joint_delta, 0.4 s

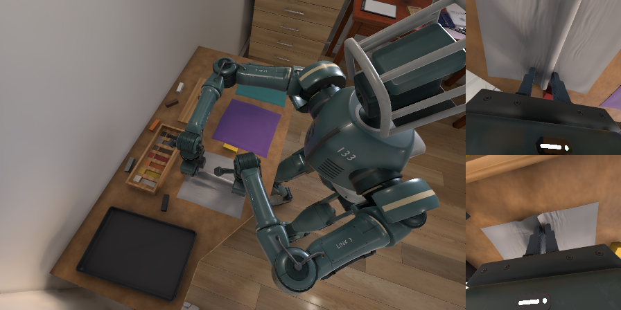R joints 87 32 -94 87 -92 84 -90, 509 -142 13, 0 0 -100, -57 -82 0, 9. L joints 91 12 -99 105 -92 82 -122, 360 -23 15, 0 1 -100, -57 -82 -1, 33. Torso joints 294. Base. Camera 509 234 808, -18 -45 -88, -95 29 5

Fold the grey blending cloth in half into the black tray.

R504502502503504506500501 B500500500
